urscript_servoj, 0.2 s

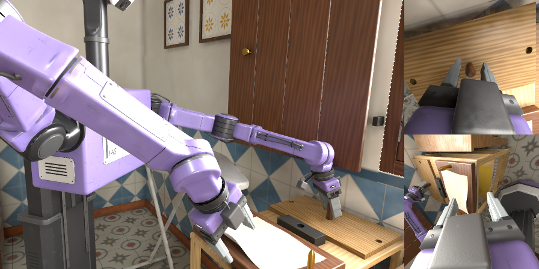R joints 148 44 16 120 -27 -26 52, 492 -179 167, 28 50 -82, -41 -71 -57, 70. L joints 77 26 96 42 -89 -79 67, 726 316 51, 30 14 -94, 42 -91 0, 48. Torso joints 706. Base. Camera 585 -712 476, -30 94 -19, 95 31 2
servoj([2.5908, 0.7691, 0.2801, 2.0947, -0.4633, -0.4560, 0.9133]) # right
rq_move(64) # right
servoj([1.3449, 0.4539, 1.6673, 0.7250, -1.5526, -1.3784, 1.1661]) # left
rq_move(124) # left
set_torso([0.706])
set_base([0.000, 0.000, 0.0000])

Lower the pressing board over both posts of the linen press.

servoj([1.3400, 0.4449, 1.6626, 0.7052, -1.5605, -1.3554, 1.1521]) # left
set_base([0.000, 0.000, -0.0001])
